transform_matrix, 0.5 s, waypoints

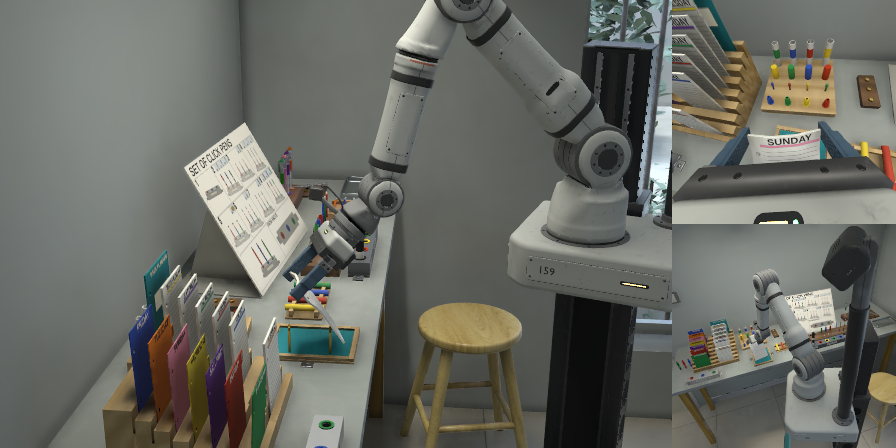R 416 -438 914, 46 -55 -69, -80 -59 -6, 96. Base. Camera 1723 303 1531, -85 -43 -32, -45 89 0
matrix: 0.378 -0.802 0.463 0.416 -0.586 -0.594 -0.551 -0.438 0.717 -0.063 -0.695 0.914; gripper: 0.096
base: 0.000 0.000 0.000

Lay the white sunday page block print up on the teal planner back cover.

matrix: 0.119 -0.969 0.215 0.389 -0.931 -0.184 -0.315 -0.461 0.345 -0.162 -0.925 0.878; gripper: 0.095
